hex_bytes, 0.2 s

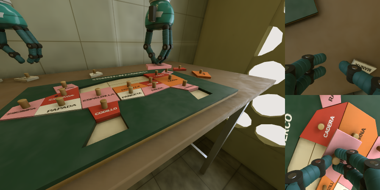R 49 45 357, 0 100 0, 81 0 -58, 1, tips 0 -9 146, 12 11 148, -12 7 147. L -413 44 358, 0 100 -1, -99 0 -15, 19, tips 0 19 145, 12 -18 147, -12 -18 146. Base. Head 0 28. Camera 133, 0 47 88, 100 0 0

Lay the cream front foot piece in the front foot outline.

7136C68278057F975DFFF8008008008008008008008008006A09FE83C7FA810547D88800800800800800800800800800800800800800800
